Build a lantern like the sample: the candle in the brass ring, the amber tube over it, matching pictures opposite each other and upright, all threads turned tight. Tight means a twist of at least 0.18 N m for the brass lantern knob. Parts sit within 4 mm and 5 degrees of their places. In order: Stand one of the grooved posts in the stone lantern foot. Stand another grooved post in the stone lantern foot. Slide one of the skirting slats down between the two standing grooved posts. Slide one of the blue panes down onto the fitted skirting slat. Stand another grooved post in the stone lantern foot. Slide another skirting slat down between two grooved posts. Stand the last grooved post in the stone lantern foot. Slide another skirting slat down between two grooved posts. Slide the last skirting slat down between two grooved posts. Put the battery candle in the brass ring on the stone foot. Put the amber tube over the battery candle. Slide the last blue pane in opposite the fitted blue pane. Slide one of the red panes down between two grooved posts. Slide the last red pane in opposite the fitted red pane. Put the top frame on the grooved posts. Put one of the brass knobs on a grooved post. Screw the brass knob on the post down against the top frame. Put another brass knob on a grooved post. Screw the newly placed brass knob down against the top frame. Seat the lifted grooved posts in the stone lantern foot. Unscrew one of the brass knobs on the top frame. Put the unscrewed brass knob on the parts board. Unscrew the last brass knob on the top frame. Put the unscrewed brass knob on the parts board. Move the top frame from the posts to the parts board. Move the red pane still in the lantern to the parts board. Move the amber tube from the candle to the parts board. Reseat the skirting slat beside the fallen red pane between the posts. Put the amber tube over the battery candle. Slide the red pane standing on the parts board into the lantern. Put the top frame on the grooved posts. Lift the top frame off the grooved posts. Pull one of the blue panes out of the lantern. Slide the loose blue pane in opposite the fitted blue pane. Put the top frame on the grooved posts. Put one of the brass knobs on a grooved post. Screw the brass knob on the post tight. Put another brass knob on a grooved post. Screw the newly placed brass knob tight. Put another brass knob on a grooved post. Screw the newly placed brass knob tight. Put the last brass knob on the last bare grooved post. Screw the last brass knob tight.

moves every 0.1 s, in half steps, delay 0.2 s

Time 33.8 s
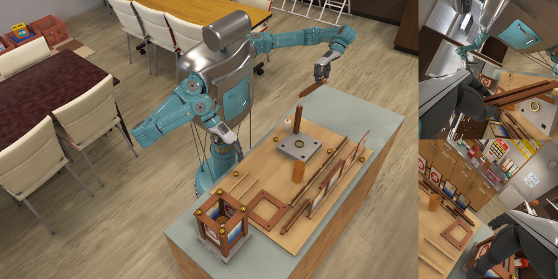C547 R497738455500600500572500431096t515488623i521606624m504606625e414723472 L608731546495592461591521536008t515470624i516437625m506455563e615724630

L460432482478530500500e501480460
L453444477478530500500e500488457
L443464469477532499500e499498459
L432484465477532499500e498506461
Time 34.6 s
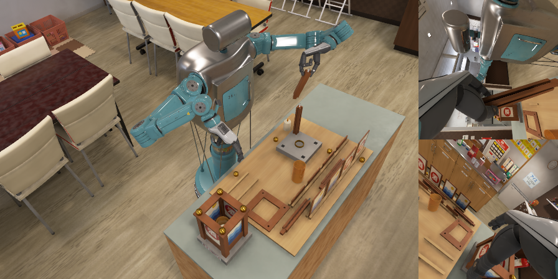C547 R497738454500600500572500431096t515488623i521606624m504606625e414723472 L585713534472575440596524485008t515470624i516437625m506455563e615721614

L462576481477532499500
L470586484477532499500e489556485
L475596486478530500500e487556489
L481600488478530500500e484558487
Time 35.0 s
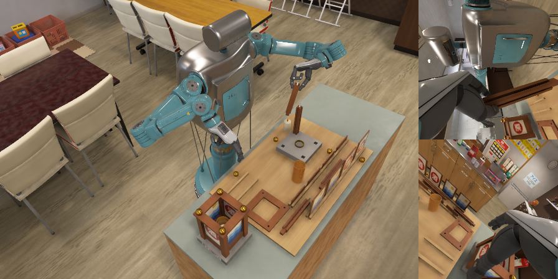C547 R497738455500600500572500431096t515488623i521606624m504606625e414723472 L575727529457563436589519459008t516470624i516437625m506455563e614732608

L481602488477530499500e479558481
L481600488477530498500e478554480
L485592490482524497500e479544483
L490580492487518499500e483536489
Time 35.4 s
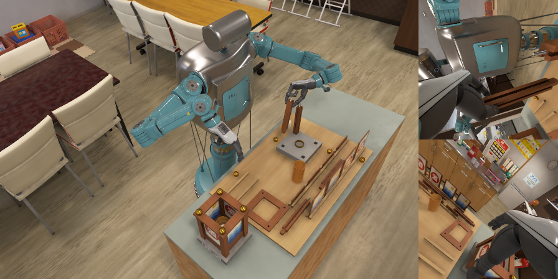C547 R497738454500600500572500431096t515488623i521606624m504606625e414722472 L570748526443553437578510438008t516470624i516437625m506455563e610745605

L494566498494510500500
L498554499496504499500
L500530500
hold
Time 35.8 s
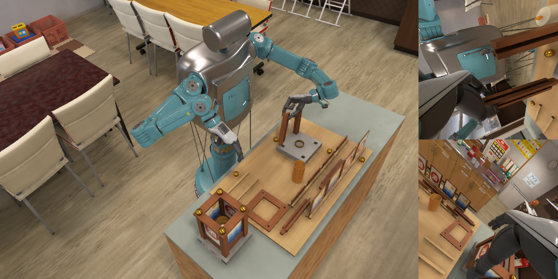C547 R497738454500600500572500431096t515488623i521606624m504606625e414723472 L568764525436548440570505429008t516469624i516437625m506455563e606753602

L500500500
hold
hold
hold
hold
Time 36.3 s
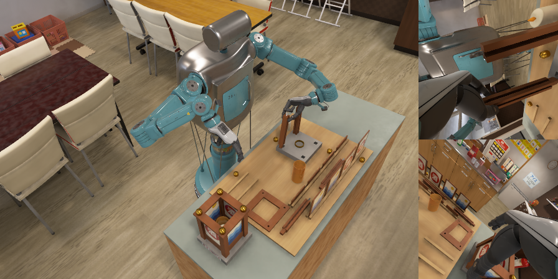C547 R497738455500600500572500431096t515488623i521606624m504606625e414723472 L568767525436548439570504429008t516469624i516437625m506455563e606755603

L501498498507502492500
L500496496513502488500
R500500500 L499500497510502491500
L500504500
hold
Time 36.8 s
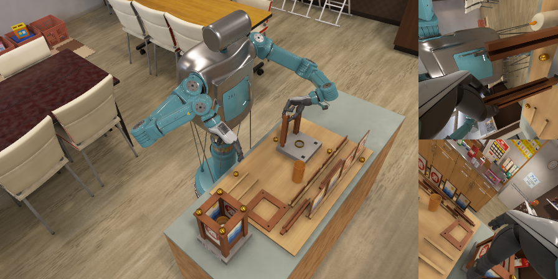C547 R497738455500600500572500431096t515488623i521606624m504606625e414723472 L568767525438553442570504428008t516469624i516437625m506455563e606753601

hold
hold
hold
hold
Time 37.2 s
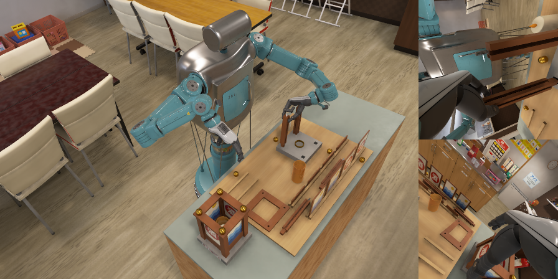C547 R497738455500600500572500431096t515488623i521606624m504606625e414723472 L568767525439555444569504428008t516469624i516437625m506455563e606753600

L501498503
L503496503
L501498503
L500502500
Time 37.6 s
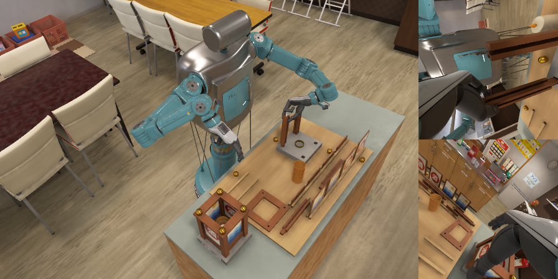C547 R497738455500600500572500431096t515488623i521606624m504606625e414723472 L568767525439555444569504428008t516469624i516437625m506455563e606753600

L500504500
hold
hold
hold
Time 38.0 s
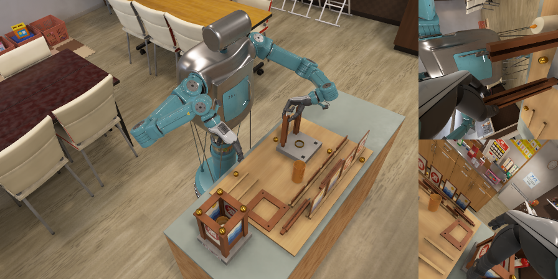C547 R497738455500600500572500431096t515488623i521606624m504606625e414723472 L568767525438555444569504428008t516469624i516437625m506455563e606753601

hold
L500502500
L501504498
L501508498
L500508500
L500506500
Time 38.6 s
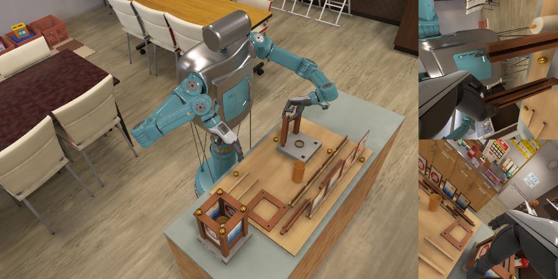C547 R497738455500600500572500431096t515488623i521606624m504606625e414723472 L568768525439555443569504428008t516469624i516437625m506455563e606753601

hold
hold
hold
hold
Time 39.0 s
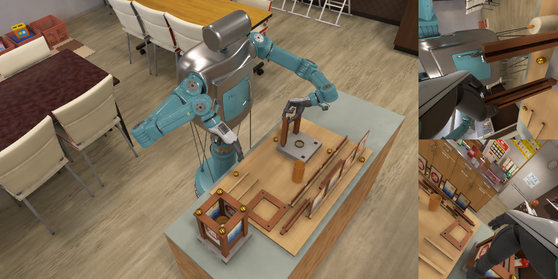C547 R497738455500600500572500431096t515488623i521606624m504606625e414723472 L568769525438555444569504428008t516469624i516437625m506455563e606753601

L498508499
L496516499
L498524499
L500524500
L499516502
hold
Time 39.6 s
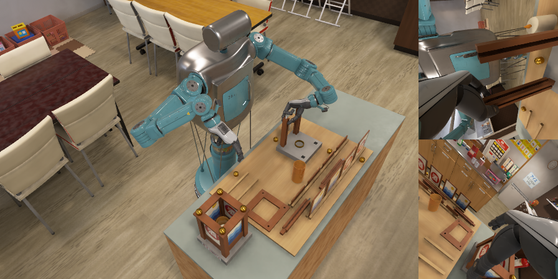C547 R497738455500600500572500431096t515488623i521606624m504606625e414723472 L568772525439555443569504428008t516469624i516437625m506455563e605755601

hold
hold
Lt502488497i501512497
Lt501500500i500501500
Lt500501500i500499500
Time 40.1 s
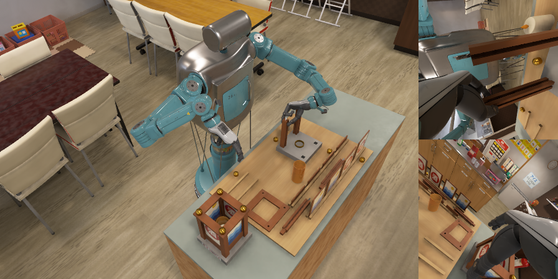C547 R497738455500600500572500431096t515488623i521606624m504606625e414723472 L568774525438555443569504428008t516469624i516437625m506455563e605756601

Lt500502500i500499500
Lt500502500i500498500
Lt500502500i500498500
Lt500506500i500494500m500501504
Lt500505500m500502507
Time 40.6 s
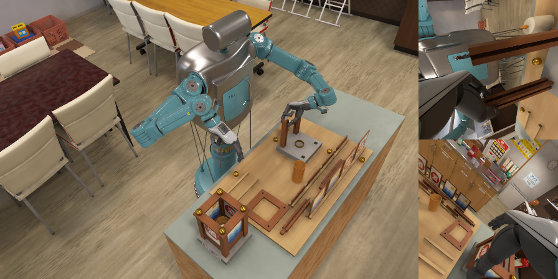C547 R497738455500600500572500431096t515488623i521606624m504606625e414723472 L568774525438555444569504428013t515472624i516435626m506455563e605756601

Lm500501509
hold
Lm500499504
Lm500500502
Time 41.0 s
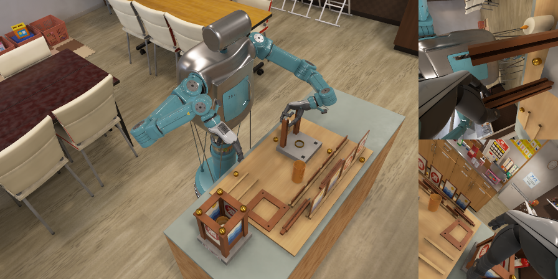C547 R497738455500600500572500431096t515488623i521606624m504606625e414723472 L568774525438555444569504428019t515477624i516429626m506457569e605756601

Lm500500502
Li499500499
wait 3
R532516506t500505501i500495501m500494500 L500468500e507480498
R564532512t500511501i500489501m500489500 L502438501503496499500
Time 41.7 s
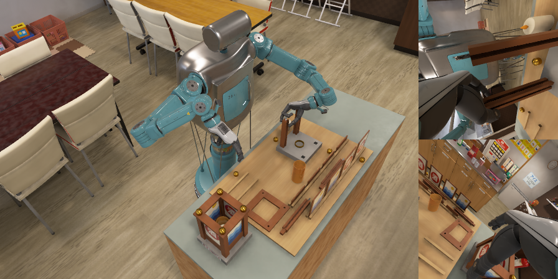C547 R497738455500600500572500431096t515488623i521606624m504606625e414723472 L568774525438555444569504428020t515478624i515429625m506457574e605756601

R587542515t500511501i500488501m500488500 L509442510506486500500
R592544517t500512500i500488500m500488500 L514464518511474500500
R593544519t500512500i500489500m500488500 L518478526511466500500
R593544519t500512500i500489500m500488500 L518486526511464500500
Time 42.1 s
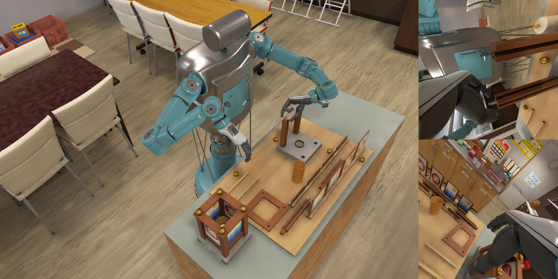C547 R508744456500600500572500431084t515497624i521595626m504597625e427731466 L569765526441557442573505431020t515478624i515429625m506457574e607751602

R594546518t500513500i500489500m500488500 L518490526513464501500
R592544517t500512500i500489500m500488500 L518488524513464501500
R592546517t500510500i500488500m500488500 L518488524513464501500e510480562
R594546518t500509500i500487500m500488500 L518488524513466501500
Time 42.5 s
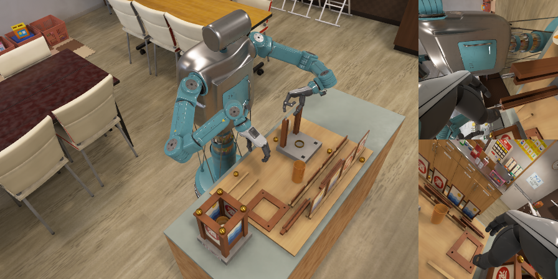C547 R528753460500600500572500431056t515511624i521582626m504582625e448740462 L573762531458562434588510453020t515478624i515429625m506457574e610750616

R594546518t500509500i500494500m500495500 L518488524513466501500
R591546519t500505500i500495500m500495500 L518488524513464499500
R591546519t500503500m500497500 L518488524513464499500
R592546517t500502499i500497499m500498499 L516488524511464500500
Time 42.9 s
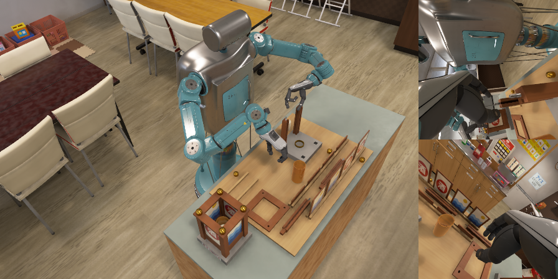C547 R548763464500600500572500431030t515523625i521568626m504569625e467747464 L578759536476569432597513479020t515478624i515429625m506457574e611746628

R592548517t501512497i500491498m500496499 L517488522511464500500
R590550516t500501500i500498500m500499500 L519490523513466501500
R588552515t501508499i500495499m500497500e568504535 L519488523512466503500
R588552515t499496502i500504501m500501501e567502537 L519488523512464503500
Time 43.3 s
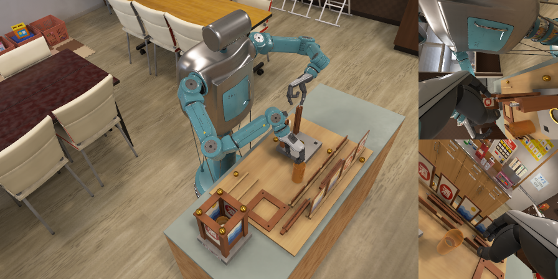C547 R568773468500600500572500431021t515529624i521564625m504566625e483750470 L582757541495575434599513507020t515478624i515429625m506457574e611741639

R587556515e567504543 L519488523511464504500
R580564514t499496501 L519490523510464506500
R557574509501500498500t500498500i500502500m500501500 L521488523510464506500
R529584503 L519488523509464506500
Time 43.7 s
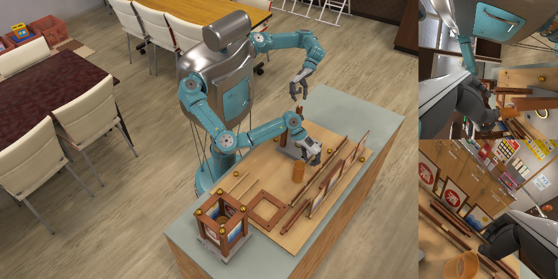C547 R587785472499600500572500431019t515530624i521563625m504565625e498751479 L587755546510581442593513534020t515478624i515429625m506457574e610735648

R509580499 L519488523509464506500
R501566498 L520488521510464508500
R498540499 L522488521510464508500
L522490521508464507500
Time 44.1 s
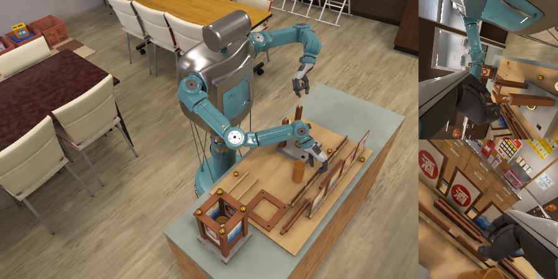C547 R595801473500600500572500431022t515528624i521565625m504566626e504756486 L592753552521585452580514558020t515478624i515429625m506457574e607730656

L521490523507464509500
L521488523506464511500
R501500498 L522488521507464509500
L522488521507464509500
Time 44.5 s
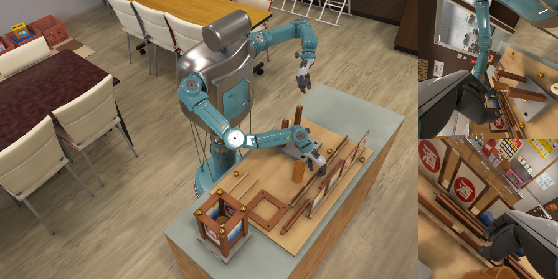C547 R595806473500600500572500431022t515528624i521565625m504566626e503758487 L597750557526589464561514578020t515478624i515429625m506457574e605726661

L522488521505464510500
L523490524505464510500
L524490522504464512500
L524488522504464512500
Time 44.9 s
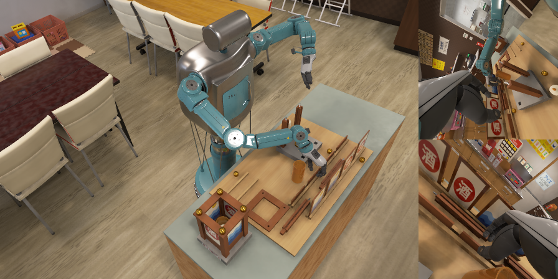C547 R595806473500600500572500431022t515528624i521565625m504566626e504758487 L601748562528593475537514592020t515478624i515429625m506457574e602723664

L524488522504464512500
L524490522505464510500
L524490522504464512500
L524488522502464512500
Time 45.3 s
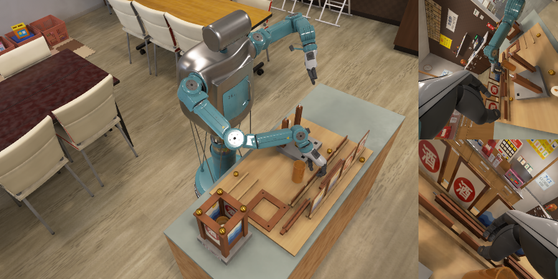C547 R595806473500600500572500431022t515528624i521565625m504566626e504758487 L606746567525596485510513599020t515478624i515429625m506457574e600722667

L524488522502464512500
L524490522502466512500
L524490522501466513500
L523490524501464513500
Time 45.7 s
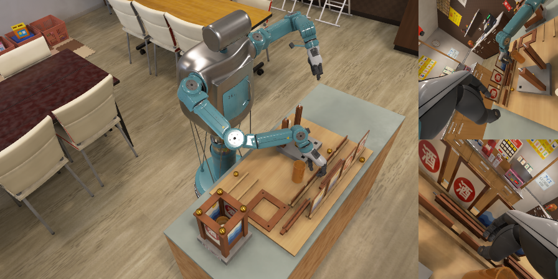C547 R595806473500600500572500431022t515528624i521565625m504566626e504758487 L611743572519598493482511598020t515478624i515429625m506457574e600720668

L523490524502464512500
L524490522502464512500
L524490522501464513500
L525490525499464513500
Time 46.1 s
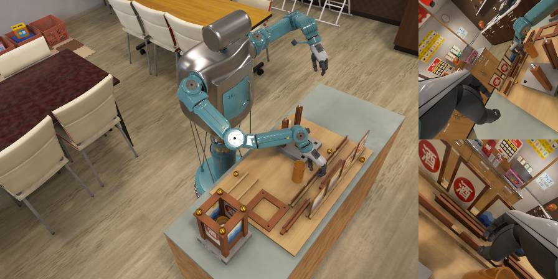C547 R595806473500600500572500431022t515528624i521565625m504566626e504758487 L615742577512599497460508591020t515478624i515429625m506457574e599720669

L523488524500466511500
L520490521501470509500
L513494511502480507500
hold
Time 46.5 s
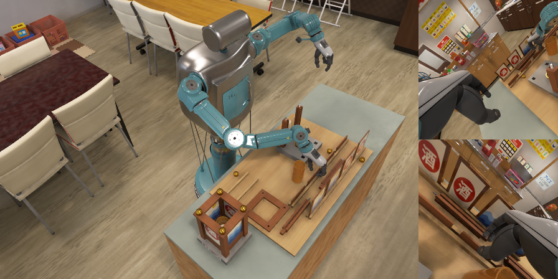C547 R595806473500600500572500431022t515528624i521565625m504566626e504758487 L621739583502600499434502575020t515478624i515429625m506457574e599720669

hold
hold
R500516500
R500534500
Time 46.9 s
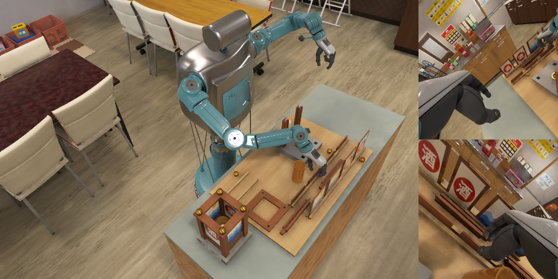C547 R595806473500600500572500431022t515528624i521565625m504566626e504758487 L622738584499600500428499569020t515478624i515429625m506457574e600720668

R498542499
R499538502
R499524502
hold
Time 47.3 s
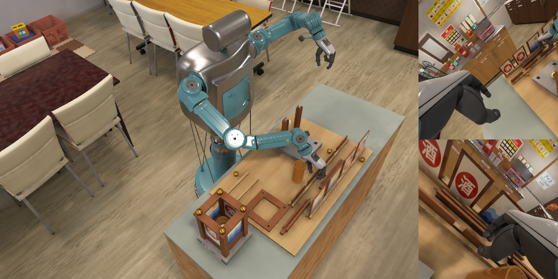C547 R595811473500600500572500431022t515528624i521565625m504566626e504760489 L622738584499600500428499569020t515478624i515429625m506457574e600720668

hold
Rt500503500i500498500m500497500
Rt500506500i500496500m500495500
Ri500496500m500495500
Rt500505500i500495500m500494500
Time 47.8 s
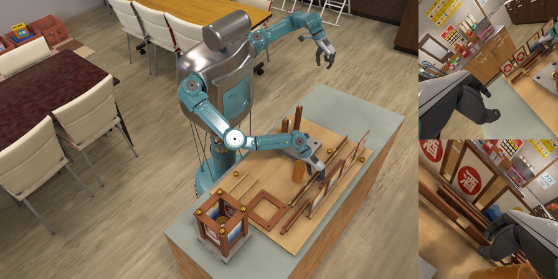C547 R595814473500600500572500431022t515529624i521565625m504565626e504761490 L622738584499600500428499569020t515478624i515429625m506457574e600720668

Rt500505500i500495500m500494500
Rt500505500i500495500m500494500
Rt500505500i500495500m500494500
Rt500505500i500495500m500494500
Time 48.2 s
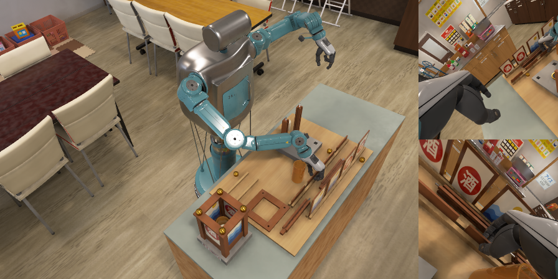C547 R595814473500600500572500431009t515535625i521559625m504558626e503761490 L622738584499600500428499569020t515478624i515429625m506457574e600720668

Rt500500499i500495500m500499499
Rt500504498i500498499m500497498
Rt501510497i500496498m500496498
Rt501515495i499494497m500494498
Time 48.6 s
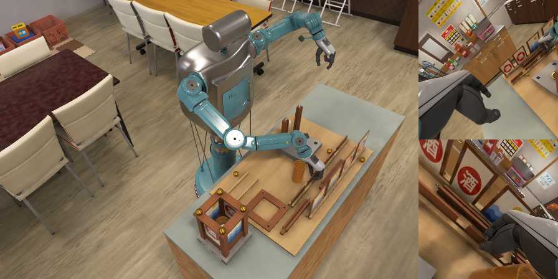C547 R595814473500600500572500431002t515537625i521555626m504554627e504761490 L622738584499600500428499569020t515478624i515429625m506457574e600720668

Rt501516495i499492497
Rm501493497
Rt501514495
hold
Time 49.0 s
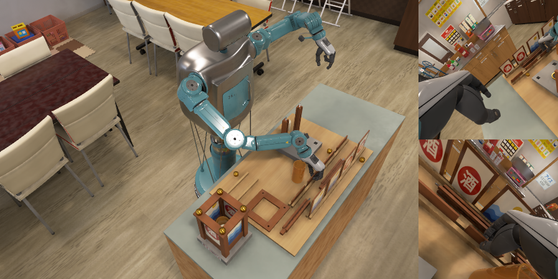C547 R595814473500600500572500431000t515539624i521554625m504554626e503761490 L622738584499600500428499569020t515478624i515429625m506457574e600720668

hold
R500480500
R500460500e500482485
R500450500
R500456500
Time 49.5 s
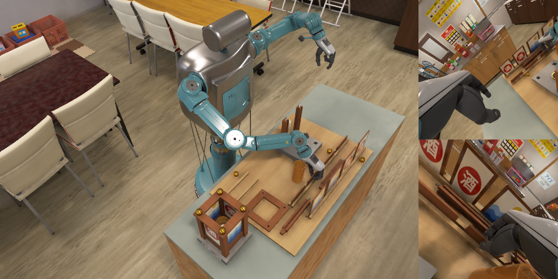C547 R595813473500600500572500431000t515539624i521554625m505554626e503760489 L622738584499600500428499569020t515478624i515429625m506457574e600720668

R500474500
hold
hold
hold
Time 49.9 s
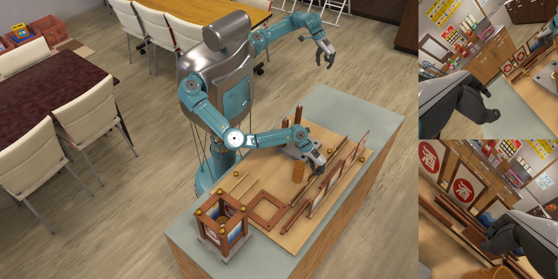C547 R595804473500600500572500431000t515539624i521554625m505554626e503757487 L622738584499600500428499569020t515478624i515429625m506457574e600720668

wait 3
R500464500
R499426504
R497400512498498499500
R493396523
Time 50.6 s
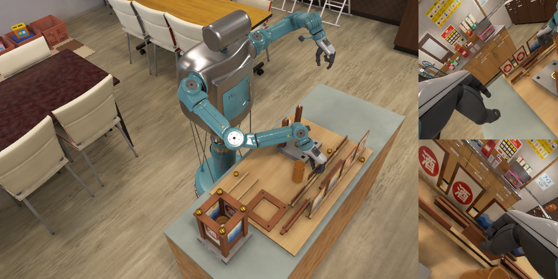C547 R595799473500600500572500431000t515539624i521554625m505554626e503756486 L622738584499600500428499569020t515478624i515429625m506457574e600720668

R489396539498498499500e506462485
R486404552e508464490
R482416568498498499500e513472499
R479428582e516476504
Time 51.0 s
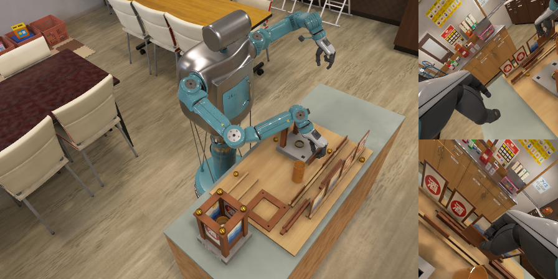C547 R593778479501600499573498432000t515539624i521554625m505554626e504749483 L622738584499600500428499569020t515478624i515429625m506457574e600720668

R475440591500498500500e516464502
R472452599500498500500e520448499
R471462602e523438502
R472468605500498500500e527432508
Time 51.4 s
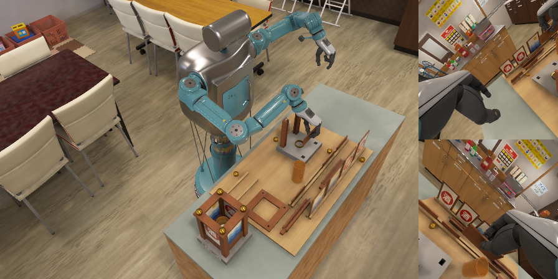C547 R588763497502600498574497433000t515539624i521554625m505554626e507742482 L622738584499600500428499569020t515478624i515429625m506457574e600720668

R471470607500498500500e529428518
R471472607e532424528
R473478597500500500500e529424531
R475492585e525430534
